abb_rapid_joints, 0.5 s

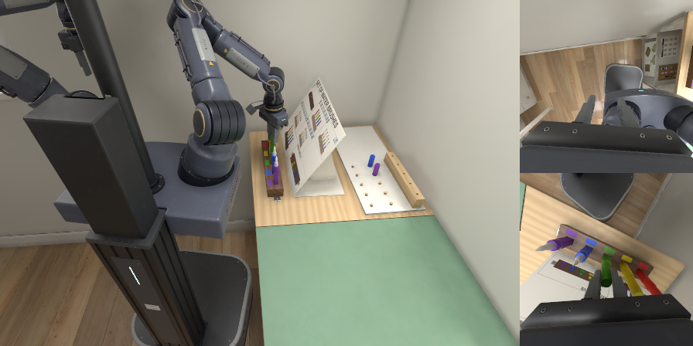R joints -38 68 -85 128 74 53 141, 321 -311 156, 0 0 -100, 74 68 0, 18. L joints -17 -21 1 121 -18 86 20, 235 237 422, 0 -1 -100, 0 -100 1, 40. Torso joints 590. Base. Camera -591 -410 806, 73 12 -67, 15 -99 -2
T_ROB_R: MoveAbsJ [-38.0,68.0,-85.5,128.5,73.9,53.3,140.6], vmax, fine, tool0;
T_ROB_R: g_MoveTo 17.6;
T_ROB_L: MoveAbsJ [-16.6,-21.3,1.2,121.4,-18.4,86.5,19.9], vmax, fine, tool0;
T_ROB_L: g_MoveTo 40.5;
Set_torso [590.0];
Set_base [0.0,0.0,0.0];

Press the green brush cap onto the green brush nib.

T_ROB_R: MoveAbsJ [-39.4,67.2,-87.3,128.5,71.4,54.4,142.1], vmax, fine, tool0;
T_ROB_R: g_MoveTo 0.0;
T_ROB_L: MoveAbsJ [-16.6,-21.3,1.2,121.2,-18.4,86.7,19.9], vmax, fine, tool0;
Set_torso [589.1];
